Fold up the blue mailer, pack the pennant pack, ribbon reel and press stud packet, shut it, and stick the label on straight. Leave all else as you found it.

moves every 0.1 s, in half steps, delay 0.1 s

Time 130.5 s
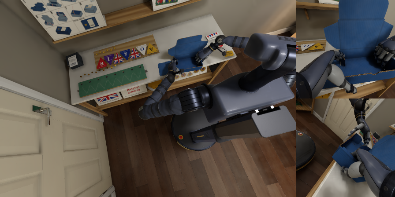C570 R585756417492600497408492462006t517542623i520565625m504561625r488559621l472561609e676689394 L538749403557575534530519407096t515515622i521392622m504391624r488391620l472393600e472711299

R501498502497500507500t501500500i500499500m500499500 Li488506501
R503496501497500507500t500499500i500502500m500502500r500502500l500502500
R503496501496500505500t500498500
R501496502496500505500 Li488505501
R499496503499500506500
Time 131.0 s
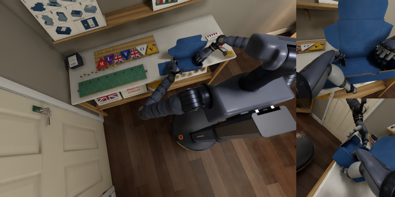C570 R585755417487599495408486462010t518541623i520568625m504564625r487561621l472563609e677690393 L538749403557575534530519407096t515515622i521391622m504391624r488391620l472393600e472711299

Lm508498499
Ri500499500
Rm500498499 Li488505500
Ri500498499
Rt498499501i501501500m500499500r500497500l500497500
Rt498500501r500496500l500496500 Li488505500
Rt498501501r500496500l500496500
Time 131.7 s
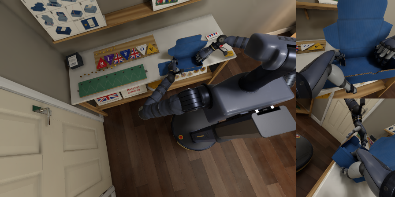C570 R585755417485599495409485462011t517540624i521568625m504564625r487561621l472562609e677691393 L538749403557575534530519407096t515515622i521391623m504390623r488391620l472393600e472711299

Rt499503500i500501500r500501500l500496500 Lm507499500
Rt500503499i500499500m500498499r500502500l500504500
Rt501514493i499492498m500495498 Li489506499
Rt502521490i499488497m500493497r500499499
Rt502521490i500489497m501493497
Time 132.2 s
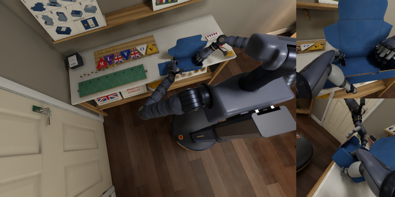C570 R585755417486599495409485462007t516543623i521568625m504563625r487561622l472562609e677691393 L538749403557575534530519407096t515515621i521391622m504390623r488391620l472393600e472711299

Rt503522489i500488497m501492497r500498499 Li488506501
Rt502521489r501498499 Lm507499501
hold
Rm500492497
R498500501498500501500
R500500500496500505500 Li489506501
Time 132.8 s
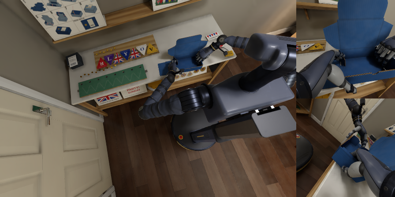C570 R585755417486599495409485462004t516545622i521566625m504562625r488559621l472563609e678691393 L538749403557575534530519407096t515515621i521391622m504391624r488391620l472393600e472711299

R501498502495500511500
R501498502495500513500
R502496503495500513500t502523489i499487496m500492497
Rt503527485i499485495m500491496r500498500
Rt504531482i500483494m501491496r500498499 Lm506498500
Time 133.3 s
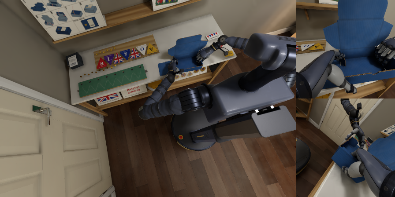C570 R585754417478597491410476463004t516544623i521565624m504561625r488559621l472563609e678693391 L538749404557575534530519407096t515515622i521392623m504391624r488391620l472393600e472711299

Rt504533480i500483494m501490495r500497499 Li488505501
hold
Rt503531482i500484495m500490496
R499502498502498499500t503528484i500485495m501491496
R497508499506498491500t502527485i500486495m501492496e495488511 Li488504500
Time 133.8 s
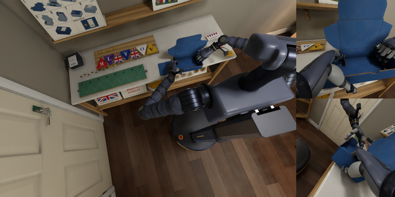C570 R585754417478597491410476463003t516545623i520565624m504561625r488559621l472563609e678693391 L538749403557575534530519407096t515515622i521392623m504390624r488391620l472393600e472711299

R496510501505500487500t502525487i500486496 Li488504499
R496512501506500484500t502524487i500487496r500498500 Li488503499
R494512499506500484500t501524488m500492497 Li488503498
R497512499506500484500i499488496r500499500
R497518499508500483500t501523488r500501500 Li488503499
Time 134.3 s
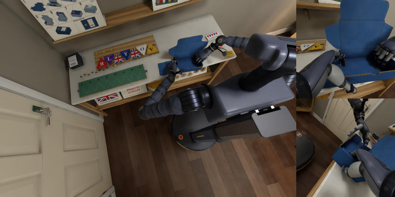C570 R585757417491600496408490462003t517545623i521565624m504561624r488558621l472563609e676689394 L538750403557575534530519407096t515515622i521392623m504390624r488391620l472393600e472711299

R497522499508500480500m500493498r500502500
R497522499505500487500i500489497r500501500
Rt502525487m500494498r500499500 Lm506500501
hold
hold
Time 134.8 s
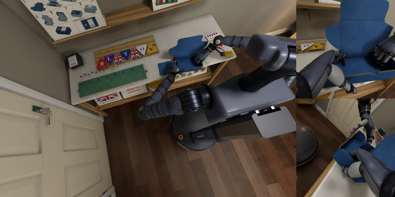C570 R585757417502600502407502462003t517544623i521564624m504560624r488558621l472563609e673687397 L538750403557575534530519407096t515515621i521391622m504390624r488391620l472393600e472711299

R500524500501500494500 Lm507501501
R500526500502500492500t502525487r500501500 Li489504501
R500530500500498490500
R500532500500498490500
hold
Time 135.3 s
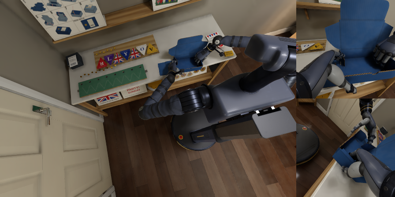C570 R585757417505600503408506462003t517544623i521564624m504560624r488559621l472563609e672686397 L538750403556575534530519407096t515515621i521391623m504389624r488391620l472393600e472711299

R500530500r500499500
hold
Lm507502501
R500528500499502498500t501522490i499491498m501495499r500501500 Li489503499m507502500
R499520498496504505500t500516493i499494499m501497499
R499510498493508514500t499512495i500496500m500498500
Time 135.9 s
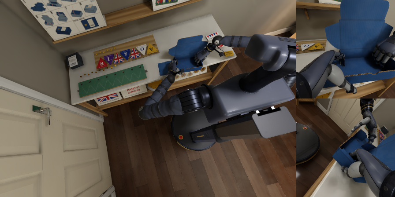C570 R585757417505600503407506463003t518544623i521564624m504560624r488558621l472563609e672686398 L538750403557575534530519407096t515515621i521391623m504390624r488391620l472393600e472711299

R497502499491510518500t499510496i500498500 Lm507503501
R497494499491510518500t499508497m500498499
R497494499496506512500t499506498i500498499m500498499 Li490503500m506503501
Rt499504499i500499500r500501500
hold
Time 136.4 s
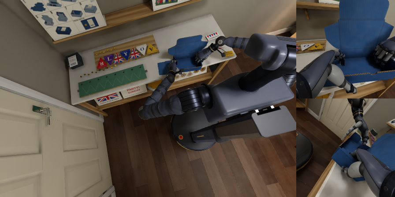C570 R584756417492600498405492469005t517543623i521565625m504562625r488559621l472563609e677689394 L538750403557575534530519407096t515515622i520391622m504390623r488391620l472393600e472711299

hold
R498500501498500504500t500502499i500500499m500499500
R498498501496500505500t500501500m501500500 L503510501494498499500
R498496501498500504500t500499500i500502500m500502500r500501500l500502500 L512510504493488497500m505504501
R501496502499500506500l500501500e506496498 L522508507493476497500i491503500
R501496502497500507500 L527508508491468497500
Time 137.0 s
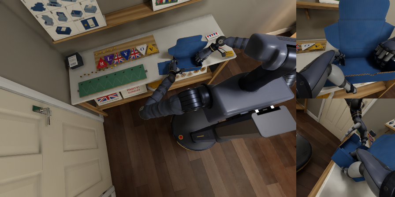C570 R584755417489599496406489469009t517541624i521567624m504563625r488560621l472564609e678690393 L539749404556575535533518408096t515515622i520392622m504390623r488391620l472393600e474713299

R501496502497500507500 L530508511491468497500m505504502
R501498502t500501499 L529508514492468496500i491502500
L525508515492470496500
L514510507493482497500
Rt500502499
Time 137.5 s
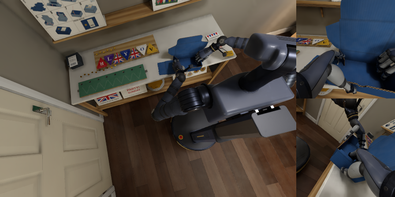C570 R584755417485599495406484469012t517540624i521568625m504564625r488561621l472564609e679690392 L546749408546575547559514420096t514516621i521392623m504390624r488391620l472392600e494728299

Rm500499499 Li491501499
Rt500503499 Lm505505501
Lt502498501
hold
Rt500503499 L503510501495498496500t502497501e497500507
Rm500498500 L504510502495496496500i492501499m504505501
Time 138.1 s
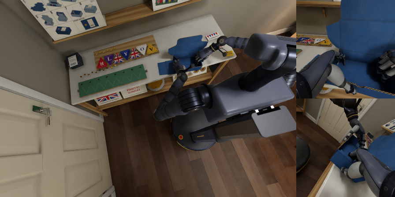C570 R584755417485599495406484469011t517540623i521568625m504564625r488561621l472564609e679690392 L546749408544576548560514422096t514517621i521392623m504390624r488391620l472392600e495729299

Rt500504499 L505510504496496498500t503497500i492501499
L505512504496494498500t503497501
L505510504t504497501i492500500m504506502
L504510502
L501510502496498498500
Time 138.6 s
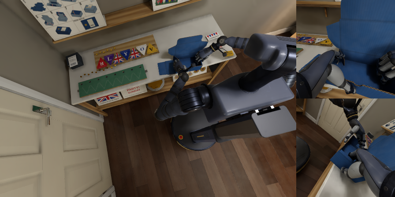C570 R584755417485599495406484469011t517540623i521568625m503564625r488561621l472564609e679690392 L547749409543576550563514424096t514515621i521392623m504389624r488391620l472392600e497730299

L501510502
Rt501504499m501499499 Li492499498
Rt499498501i500498501m501499500r500497501l500496500 Lt504500500i492498498m504507501
Rt498496501i500497501m501500500l500495500 Li492499498
Ri500496500r500496500
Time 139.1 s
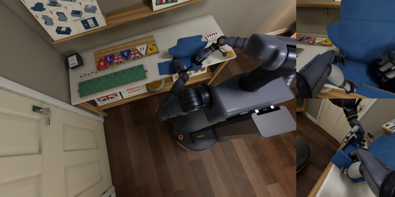C570 R584754417485599495406484469012t516539624i521567626m504564625r488560622l472562609e679690392 L547749409542576550563515424096t515514621i521391623m504390623r488391620l472392600e498730300

Ri500493499r500501500l501495500 Li493500499m503507502
Rt501508497m500498499r500499499l501501500
Rt502521492i500489497m500495498r500498499 Lt502500501
hold
Ri500491496 Li493499499
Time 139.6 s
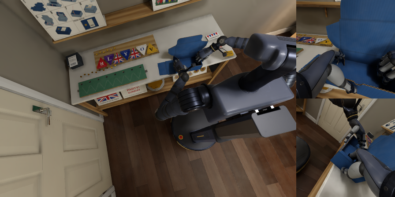C570 R584755417485599495406484469005t515541623i521562625m505561624r488558621l473560609e679690392 L547749409542576550563515424096t517516622i521391622m504391624r488391620l472392600e498730300

Rt502520491i499488495m500497499r500498499 Lt500499500
Rt503524488i499486494m500495498r500497499
Rt503527486i499484494 Lm503505501
R498498501499500506500t504530484i499482493m500494498r501497499 Lt500499500
R497498502498502511500t504533481i499480492m500493497 Lt500498500
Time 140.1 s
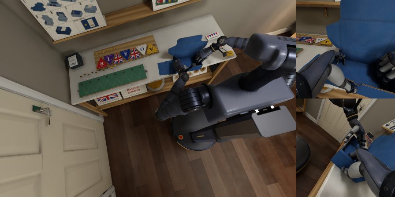C570 R584755417485599495406484469004t516542623i521562625m504560624r487557621l473561609e679690392 L547749409542576550563514424096t516516621i521391622m504391624r488391620l472392600e498730300

R495498503495502513500 Lt499498500
R495496503495502513500i500479491m500492496r500496498l500499500 Li494501500
R496496501r500495498
R497498499499500503500 Li494503501
Li494504501m502502501
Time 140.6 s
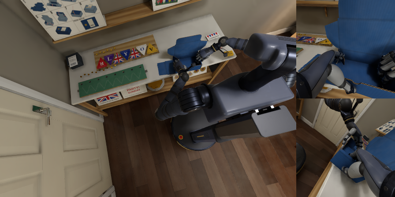C570 R583754417476597492408475471003t515543623i521562625m504560624r487558621l473560609e680693390 L547749409543576550564514424096t515514621i521388621m505393624r488391620l472392600e498730300

hold
R498500501500500500500t503530484i500482493m501492497 Li494505502
R496504501503500493500t502525487i500484494m501493497r501496499 Lt500500501m502501501
R496510501505500487500t502522490i499486495m500494498 Lt500499501i494506502m502500501
R494512499506500484500t501519491m500495498 Li495503500
R494516499505500482500t500518492i499487495 Lt501499500i495502500m502499500
R496520501504500481500t500517493i500488496m500496498r500497499 Li495503500
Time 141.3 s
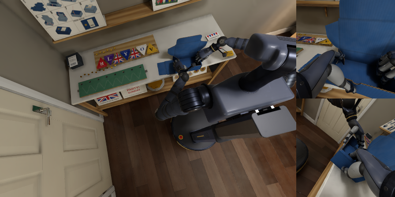C570 R583755417484599495406483470003t516542623i521562625m504560624r488557621l473560609e678691392 L547749409543576550564514424096t515514622i520390622m504393625r488391620l472392600e498730300

R496524501505500479500t500516494i500489497m500497499 Li495505501
R497528499505500479500t502518493i499491498m500498500r500499500 Lt500501500m502499500
R497532499505500479500e477488516 Li495506502
R500530500503500486500t501517493
R500522500 Li496505501m502499499
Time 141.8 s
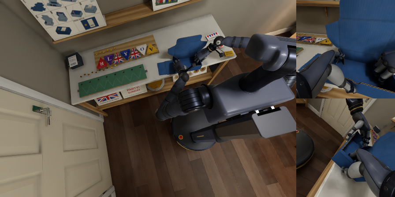C570 R583757417500600501405501470004t517542623i520561625m504560624r488557621l473560609e674687397 L547749409543576550564514424096t515515622i520391622m504392624r488391620l472392600e498730300

Lm502498499
Rt500516493m500498499
Ri500492497
R500522500501500494500 Lm502498500
R499524498502500492500 Li497502501
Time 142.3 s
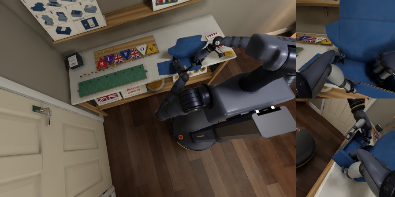C570 R583757417502600501405503470004t517542623i520561625m504560624r488557621l473560609e673686397 L547749409543576550564514424096t515515622i520393623m504391624r488391620l472392600e498730300

R499526498500500490500
R500528500500500490500
R502526499 Li497501501
R502524499 Li497501500
Lm501498500
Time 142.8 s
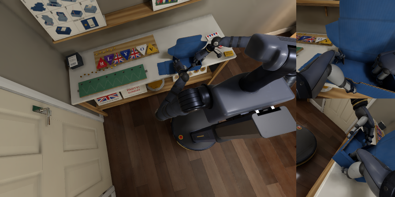C570 R583758417507600503405508470004t517541623i520561624m504559623r488556621l473560609e671685398 L547749408543576549564513424096t515515622i520393623m504391624r488391620l472392600e498730300

Li498500500
Rt500515494i500494498m500499500r500501500 Li498500500
Rt499512496i500495499m500500501
Rt499510497i500496500m500501501 Li498499499
Rt499509497i500497500 Li498500499
Rt499508497i500498500m500501500
Rt499508498i500499500 Li498500499
Rt499508498m500501500
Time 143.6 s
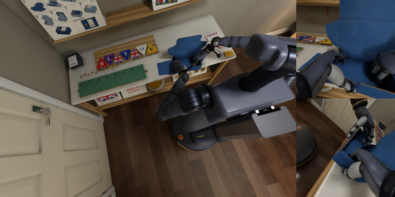C570 R582758417507600503405508470005t517539624i520560624m504560624r488557621l473560609e671685398 L548749408543576549564513424096t515515622i521392622m504390624r488391620l472392600e498730300

Rt499507498i500500501 Li498499500
Li498501501m500499500
Li498500500
hold
Li498499500
L498506504497500499500i498499500m501500500
hold
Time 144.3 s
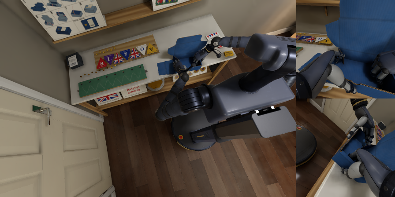C570 R582758417507600503405508470006t517538624i520559624m504560624r488557621l473560609e671685398 L547749408543576549564513424096t515515622i521392623m504390624r488391620l472392600e498730300

Rt499506498
R506512501501500504500t500502499 Lm500501500
R504500502503500512500t500499500i500501500r500501500l500501500
R502490503513500515500t500499500i500501500 Li498499499
R500482507522502514500m500498500r500501500l500501500
R500482507530502509500l500501500
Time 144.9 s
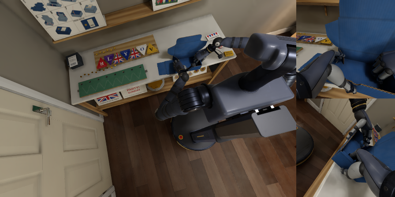C570 R582757418500600507404502471009t517537624i520561624m504561624r488558621l473561609e675686396 L547750409543576549564513424096t515516621i521391623m504390623r488391620l472392600e498730300

R498488508533502506500
R497492509536502507500i500498499 Lm501501501
R498494508536500507500
R497496507536498507500t500503499 Li498502501
R498496508536498507500t500504499m500499499 Lm501502500
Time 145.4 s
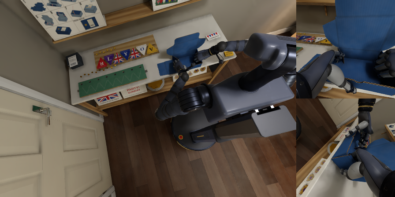C570 R581754421493592537404503473011t517534625i520561624m504560624r488558621l473562609e681685393 L547750409543576549564513424096t515515622i521389621m504390624r488391620l472392600e498730300

R498498508534498508500 Li498503502
R498500508534498508500t499505498 Li498504502
R499500506523500506500t499506499i500499500 Li498505502m501501500
Lm501500500
Rt499506499
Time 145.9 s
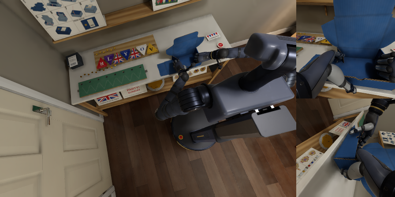C570 R581752424487577562404505473011t518534625i521560624m504560624r488559621l473562609e685693386 L547750409543576549564513424096t515515622i521390622m504392624r488391620l472392600e498730300

Ri500498499m500498499
Rt498507498 Li499503500
Lm501499500
Rm500498500
hold
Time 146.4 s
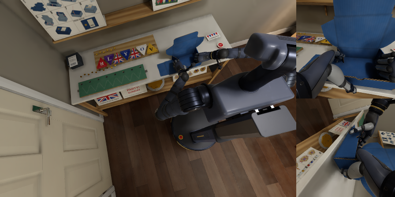C570 R581752424487577562404505473009t517535625i521560623m504559624r488559621l473562609e685693386 L547750409543576549564513424096t515515622i521392623m504391624r488391620l472392600e498730300

R500500500500498500500t498507497
R500504500496498501500 L502504499i499501500m500499500
R501508502490500500500t498507497 L503506501
R501510502487500502500 L503506501
R499508503487498502500i499500500 L503506501i498502501
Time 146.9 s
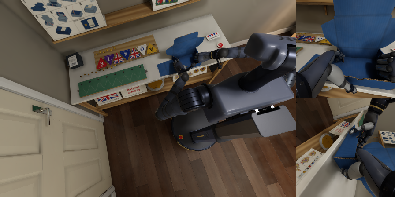C570 R581754424487579559404504473007t517537624i521559623m504559624r488559621l473562609e685692387 L547750409543576549564513424096t515515622i521392622m504391624r488390620l472392600e498730300

R501508502484498501500e493472522 L504506502
R501508502483498504500i500500501 L508506504499494498500i498501501r499500500
R501506502485496503500t499506499i500500501 L512504511499486498500
R502504503489496502500i501500500 L517504515499480498500
Rt500505499m501499499 L518504516499478498500i499500500
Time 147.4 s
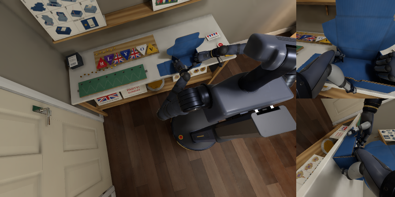C570 R581756424483587547405498470007t516537624i520560624m504559624r488559621l473562609e683685392 L549751410541576551567513427096t515515622i521392623m504390624r488390620l472392600e503732301

L515504514499482498500
L508502509m501501501
Rm500499499 Li498500500
Lt503498501
Rt501505498 Ll499500500
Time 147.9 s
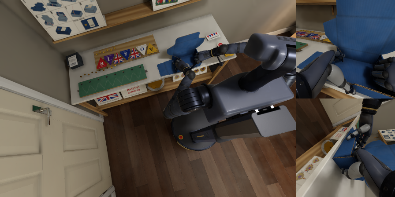C570 R582756425482587545405497470007t516537624i521560624m505559624r488559621l473562609e683684393 L552751413535576555575512435096t513517621i521392623m504390624r487390620l472392600e512735303

R499500498t502505499m499499500 Lt504497501
Ll500501500
R499500498493498500500 Lt504497501
R498500501481496496500t502505498e485478517 Lt504497501m501502500
R499500506472494495500e481490515 L499502503499498498500t505497501l500502501
R499500506465490495500t503505498 L501502504499496498500
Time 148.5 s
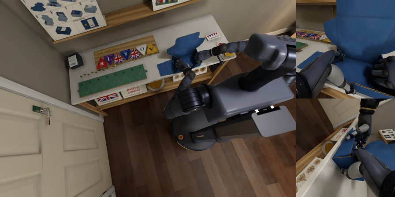C570 R582756425483590539405496469008t516536625i521560624m504559624r488559621l473562609e681681395 L552751413535576555575513435096t514516621i521391623m504390624r487390620l472393600e512735303

R499498506462490494500i499500500 L502502506500494500500m501501500l500501501
R499498506462488494500 L503502508500494500500t505498501
R498500504461488493500 L503502508499494498500m501500500
R498500504463488492500m501499500 L503502508499494498500t505498501
R497500502467490494500 L503502508499492498500i498501500l500499500
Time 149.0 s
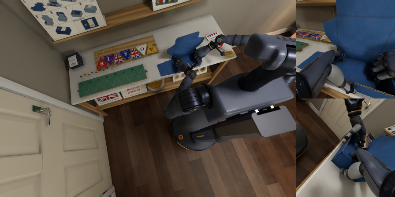C570 R582756425486599506408489462009t517536624i520561624m504559624r488559621l473562609e673684398 L552751414533576556577513438096t514515621i521391623m504391624r487390620l472394601e514736304

R497500499479494495500t503506499 Lt506498501i498501499
Ri501499500 Lm501499500l500499499
Rt503508498 Ll500498499
R499502498 Lt506497501
Lm500498500l500498499
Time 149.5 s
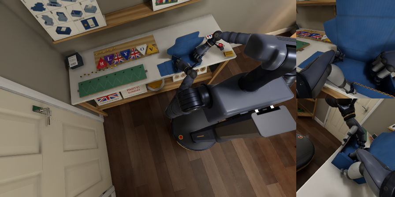C570 R582756425489599490410486459010t516535625i521561624m505559624r488559621l473562609e667686400 L552751414531577556578512439096t514516621i521391622m504392624r487390620l472394601e516736304

Rt503509497i500498499 Li497501501l499498499
Rt500512496i500499500m499500500r500499500l500498500 Lt506497501
Rt501525490i500492498m500496499 Li497502501l499499499
Rt504537481i499484494m500492496
Rt506537479i499483493m500491496 Lt506497501
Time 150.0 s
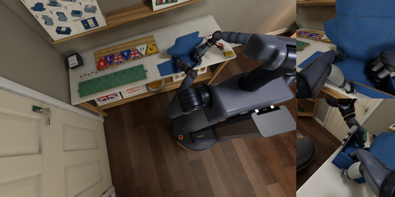C570 R582756426490599490410486459006t515538624i521560624m504558624r488558621l473560609e667686400 L552751414531577556578513439096t515515621i521391622m504390624r487390620l472391599e516736304

Ri499482493m500490496r500499500l500499500 Ll500499499
Rt506535480i500482492
R498500497498500501500
R498498501498498504500m501490495 Lm502501500
R498498504497498507500 Lt506498501l499497497
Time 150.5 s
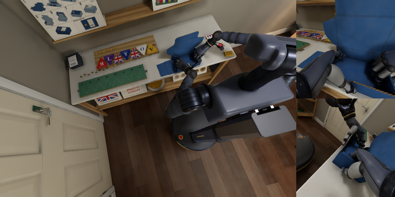C570 R582756426489599489410486459003t515540623i520559624m503557624r488557621l473559609e667686400 L552751414531577556579512439096t515515621i521391622m503390624r487390620l473394601e516736304

R499498506496498508500 Li498502501
R500498507496496508500 Ll498497497
Ri500481492r500495498 Lm502502500l498496496
Ll498495495
Lt502499500l498495495
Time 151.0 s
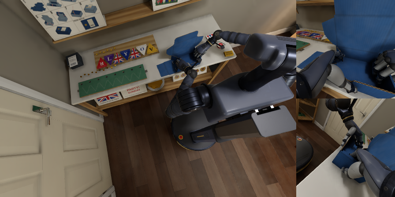C570 R582756427484598486412479457003t515541623i521560624m504558624r488557621l473559609e665688399 L552751415531577556579512440096t518515622i521391623m504390623r487390620l472394601e516736305

Li501500500m500500501l498494495
Rt506532483i498482492 Lt501499500i502499499m499499500l498494495
R497504499504500492500t505528486i498484493m501491496r501497499 Lt500499500m499499500l499495495
R496508498509500484500t505525488i499485494m501492496 Lm499499500l499495494
R496510498509502482500t504523490i500487495 Ll499495495
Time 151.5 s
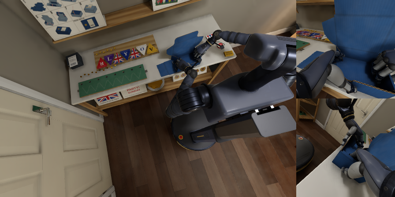C570 R582756427487599488412483456003t516541623i520560624m504558624r488556621l473559609e665687400 L552751415531577556579512440096t517514621i521392622m504391624r487390620l471388597e517736305

R498512497509502482500t504522491i500488496m500493497r500498499 L500500500502500499500t500500501i500499500
R499516498508500480500t504521491i500489496m500494497e485482510
R499520498508500483500t504521491i500490497m500495498r500499500e483482511 Lt499500500
R502520499505502489500t504520491 Lt499501500l499498497
Rt503520492i499491497 Ll499498498
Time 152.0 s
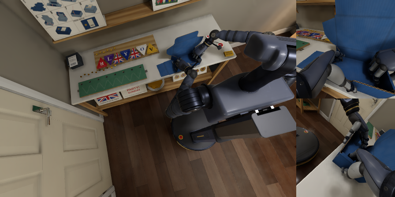C570 R581757427502600496410500456003t517539624i521559624m504557623r488556621l473559609e662682403 L553751414532576556579512440096t516514622i521391622m504391624r487390620l471386595e516736304

Lt499501499l498499498
Rt503519492
L498496501l499499498
L498480497e493498505
Rm500496499 L497460495500500500500e491496508
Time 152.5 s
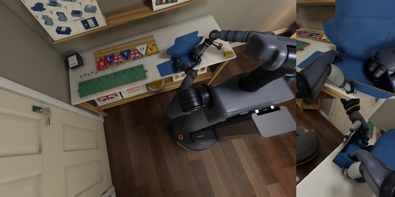C570 R581757427503600497410501456003t516539624i520559624m504557623r488556621l473559609e662681403 L552750414531576556579512440096t515515621i521391622m504391624r487390620l470387596e516736304

L496444491494508502500l500500499e485494517
L495438486486516505500l501502501e476492529
L494446485481522508500l501502502
L494458485482528510500
L496468483482532510500
